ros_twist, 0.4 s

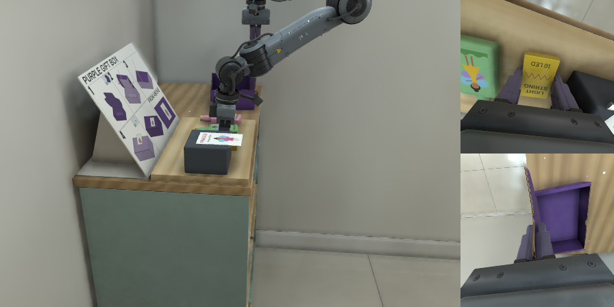R 380 2 231, 0 0 -100, 91 42 0, 7. L 310 429 34, 8 4 -100, -42 91 0, 50. Base. Camera -179 1496 542, 36 -83 -42, -92 -40 1

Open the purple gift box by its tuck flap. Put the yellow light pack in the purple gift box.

right_twist: {linear: {x: -0.003, y: -0.006, z: 0.002}, angular: {x: 0.00, y: 0.00, z: 0.09}}
right_gripper: {position: 0.000}
left_twist: {linear: {x: -0.001, y: 0.000, z: 0.000}, angular: {x: 0.00, y: 0.00, z: 0.00}}
left_gripper: {position: 0.038}
cmd_vel: {linear: {x: 0.000, y: 0.000}, angular: {z: 0.000}}
